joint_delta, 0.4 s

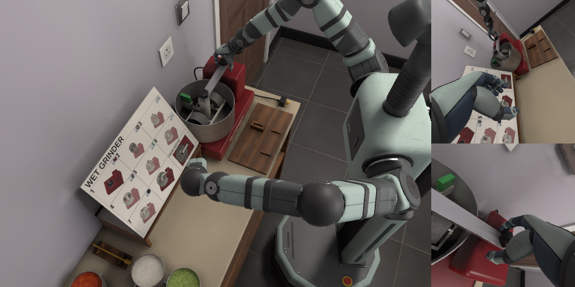R joints 140 21 -9 100 17 -2 7, 545 -420 1043, -4 3 -100, 80 -60 -5, 53, tips 13 8 104, 20 71 106, 8 78 106, -8 34 55. L joints 133 26 27 80 0 -53 -81, 568 151 1143, 1 0 -100, -17 99 0, 45, tips 12 -11 104, 18 -68 106, 3 -68 105, -10 -69 102. Torso joints 822. Base. Camera 450 639 2085, 8 -55 -83, -100 -9 -4

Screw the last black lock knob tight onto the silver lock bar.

R541538465542489526458489t500500500i500500500m497494500r500500500 L506503498508501503499500t500500500i500500500m501500500r500500500 B500500500
